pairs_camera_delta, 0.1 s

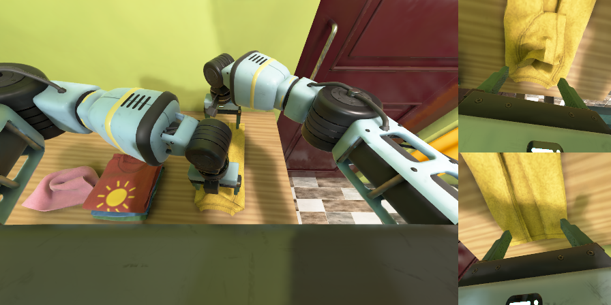R -23 -109 595, 1 56 83, -100 -7 6, 100. L -36 103 443, 0 56 83, 99 11 -7, 100. Base. Head 0 56. Camera 488, 0 -56 -83

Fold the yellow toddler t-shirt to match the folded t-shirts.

R: position x=+1 y=+0 z=+0 rotation rx=-0.1 ry=+0.7 rz=+0.9 | L: position x=-1 y=-1 z=+0 rotation rx=+0.0 ry=+0.7 rz=+1.0 | base forward=+0 left=+0 turn_left=+0.0 | head pan=+0.0 tilt=-0.1
